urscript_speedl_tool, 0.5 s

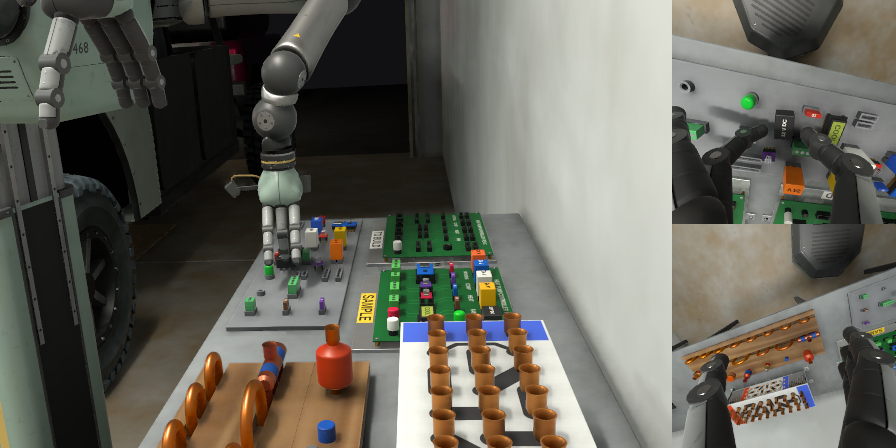R -252 74 787, 0 100 0, 37 0 93, 126, tips 0 -75 145, 23 74 147, 0 74 147, -23 74 147. L -115 399 1288, 0 100 1, -3 -1 100, 37, tips 0 28 145, 23 -102 129, 0 -26 146, -23 -102 129. Base. Camera 448, -2 27 96, 100 6 0

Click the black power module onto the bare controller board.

speedl(in_tool([0.000, 0.000, 0.000, 0.00, 0.00, 0.00]), a=5) # right
rq_move(0) # right
set_thumb([0.000, 0.000, 0.000]) # right
set_index([0.000, 0.000, 0.000]) # right
set_middle([0.000, 0.000, 0.000]) # right
set_ring([0.000, 0.000, 0.000]) # right
speedl(in_tool([-0.001, -0.002, 0.026, 0.00, 0.00, 0.00]), a=5) # left
rq_move(214) # left
set_thumb([0.000, -0.009, 0.000]) # left
set_index([0.000, 0.000, 0.000]) # left
set_middle([0.000, 0.012, 0.000]) # left
set_ring([0.000, 0.000, 0.000]) # left
set_base([0.000, 0.000, 0.000])
